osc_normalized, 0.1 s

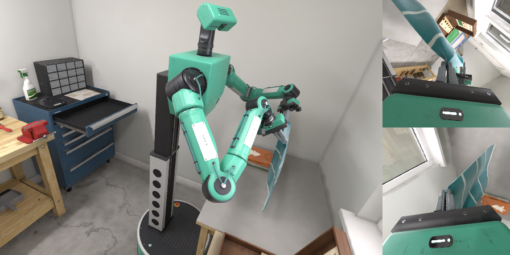R 521 -82 1316, 71 23 -67, -70 9 -71, 3. L 519 164 1313, 2 -83 -56, 54 -46 70, 5. Base. Camera 417 -961 1740, -32 82 -47, 91 41 10

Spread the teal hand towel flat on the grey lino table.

[-0.016, -0.005, 0.006, 0.000, 0.000, 0.000, 1.00, -0.016, -0.005, 0.007, 0.000, 0.000, 0.000, 1.00, -0.148, -0.048, 0.000]
